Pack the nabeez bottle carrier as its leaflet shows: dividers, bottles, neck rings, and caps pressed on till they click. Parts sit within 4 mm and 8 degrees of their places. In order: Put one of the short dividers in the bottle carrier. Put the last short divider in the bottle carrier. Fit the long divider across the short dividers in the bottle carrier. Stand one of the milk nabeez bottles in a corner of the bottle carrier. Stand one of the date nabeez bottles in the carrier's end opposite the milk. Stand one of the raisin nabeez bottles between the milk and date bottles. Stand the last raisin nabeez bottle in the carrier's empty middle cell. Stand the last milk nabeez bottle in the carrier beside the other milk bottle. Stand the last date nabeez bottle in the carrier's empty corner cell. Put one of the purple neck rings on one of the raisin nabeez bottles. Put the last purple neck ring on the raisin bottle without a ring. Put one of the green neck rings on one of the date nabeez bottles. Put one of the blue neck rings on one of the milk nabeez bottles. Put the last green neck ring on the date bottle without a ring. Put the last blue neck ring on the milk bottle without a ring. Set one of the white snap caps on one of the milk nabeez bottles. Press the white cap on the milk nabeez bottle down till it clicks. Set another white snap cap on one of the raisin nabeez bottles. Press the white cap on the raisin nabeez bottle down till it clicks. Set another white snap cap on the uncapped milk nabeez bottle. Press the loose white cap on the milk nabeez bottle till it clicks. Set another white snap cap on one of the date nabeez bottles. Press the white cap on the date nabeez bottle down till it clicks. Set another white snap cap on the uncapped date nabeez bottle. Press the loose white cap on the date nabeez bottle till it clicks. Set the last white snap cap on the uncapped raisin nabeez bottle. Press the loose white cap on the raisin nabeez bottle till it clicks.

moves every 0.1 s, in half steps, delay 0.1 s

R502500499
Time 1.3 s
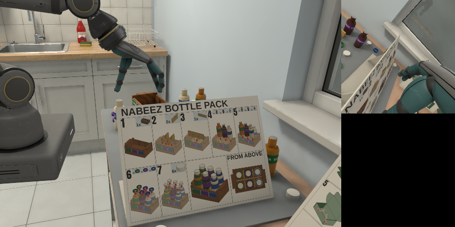C523 R483552407500600500599500515080t513490603i518589604m503590605e380503386

hold
R502494499499500498500
R501488497497500497500e493492517
R503478495492502496500e490484533
R504470494489502493500e487476549
R507466496487502492500e489472561
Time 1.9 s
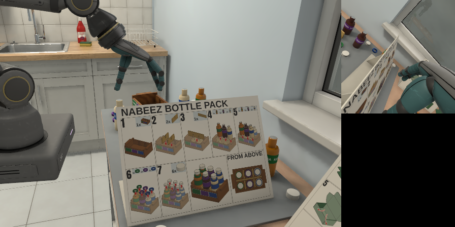C523 R483551406501600499599499514080t513490603i518589604m503590605e379502388

R509466497485500492500e490470573
R514470497481500494500e501468584
R522480501480498496500e511468591
R530494503481498500500e527468594
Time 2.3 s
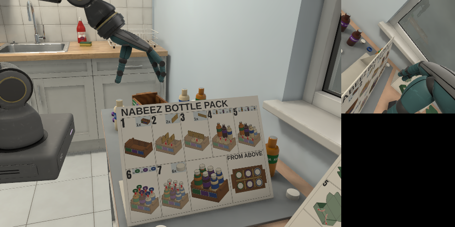C523 R484545405506599491599496514080t513490603i518589604m503590605e378497399

R537510503484496503500e543472591
R544528500487496506500e557476582
R550546498492496507500e570482570
R552560493499496509500e578486552
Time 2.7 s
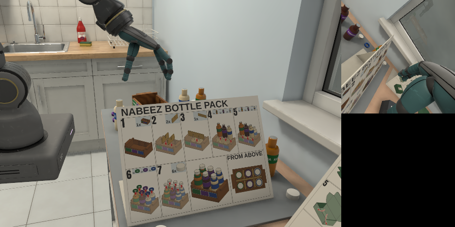C523 R488545406505598481599498516080t513490603i518589604m503590605e383493413

R553572487505498509500e585492535
R551576481509498509500e585496516
R547578478515500508500
R542574475518502504500
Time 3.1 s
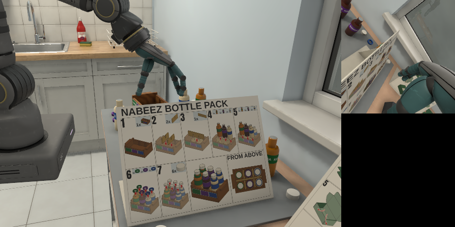C523 R496555404500598481598503518080t513490603i518589604m503590605e396491420

R538566475520504502500
R532558477519504500500e553508470
R526546477518504498500e542510467
R521536480518504496500e529508467
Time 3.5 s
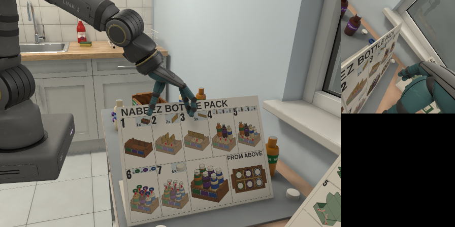C523 R502566401498600491598504517080t513490603i518589604m503590605e407492417

R516524484513504496500e520508472
R511514490509504497500
hold
hold
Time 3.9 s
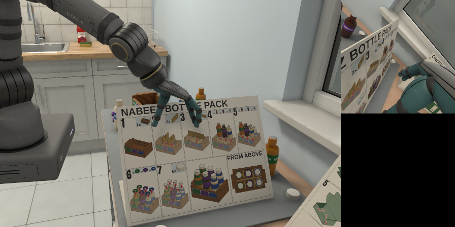C523 R505571399499600499599501515080t513490603i518589604m503590605e411493412

hold
hold
R504478511
R506458530
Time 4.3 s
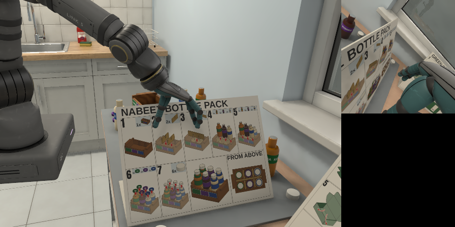C523 R506571399500600500599500514080t513490603i518589604m503590605e412493412

R513440570
R518436610
R523440644
R525444663
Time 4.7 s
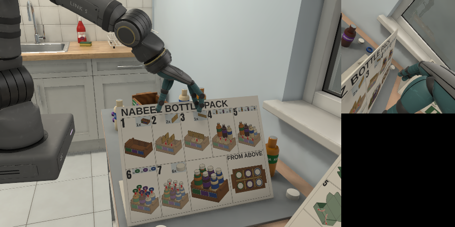C523 R508563409500600500599500514080t513490603i518589604m503590605e409492415

R525448671
R528450672
R528450672
R527452670501500497500
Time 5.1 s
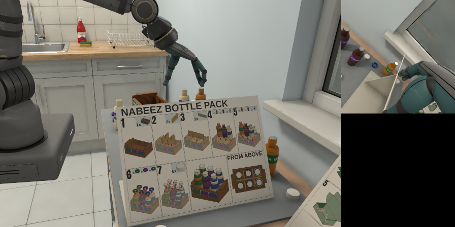C523 R512555436500600499599501515080t513490603i518589604m503590605e410492419

R526456668
R525464658
R522482630
R516500592
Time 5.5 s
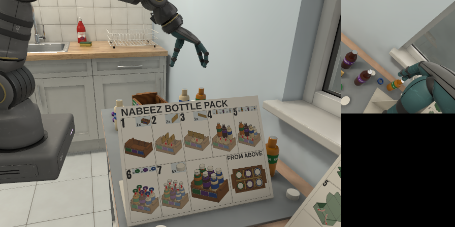C523 R516548462500600499599500515080t513490603i518589604m503590605e418495422

R509508552
hold
hold
R500500500
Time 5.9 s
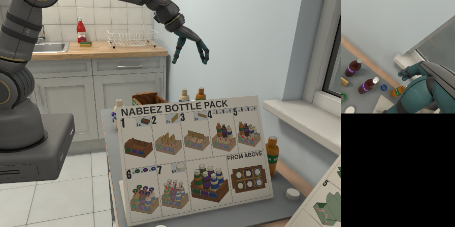C523 R517549471500600500599500515080t513490603i518589604m503590605e424497425

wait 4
R501500497
hold
hold
R501498497 B503504504
R501498497 B510514516
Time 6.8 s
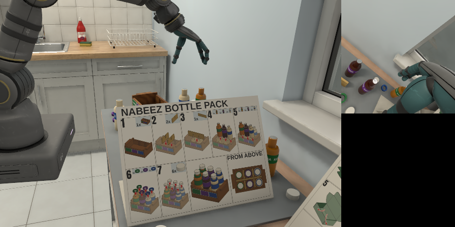C523 R517549471501600500599499515080t513490603i518589604m503590605e424497425

B519527532
B525536542
B525536542
B519528532
